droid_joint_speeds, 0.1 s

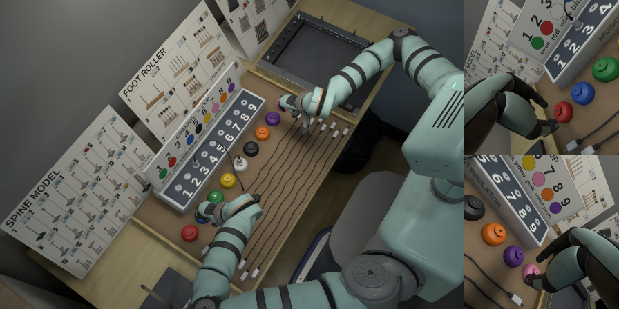R joints 54 54 -64 121 60 -108 110, 464 -190 119, 3 -20 -98, 100 -4 4, 12, tips 12 22 105, 13 57 105, 5 37 62. L joints 76 65 -92 122 58 -89 118, 469 231 124, 3 19 -98, -100 -7 -5, 12, tips 13 -22 104, 13 -57 105, 6 -37 62. Torso joints 277. Base. Camera 161 461 1273, 29 -34 -90, -83 -56 -5

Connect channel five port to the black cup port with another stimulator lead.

[-0.12, 0.11, -0.24, -0.09, -0.22, -0.18, -0.22, 0.85, 0.000, 0.000, 0.000, 0.000, 0.000, 0.000, 0.000, 0.000, 0.000, -0.17, -0.07, -0.26, -0.11, -0.19, -0.35, -0.13, 0.85, 0.000, 0.000, 0.000, 0.000, 0.000, 0.000, 0.000, 0.000, 0.000, 0.000, 0.000, 0.000, 0.00]
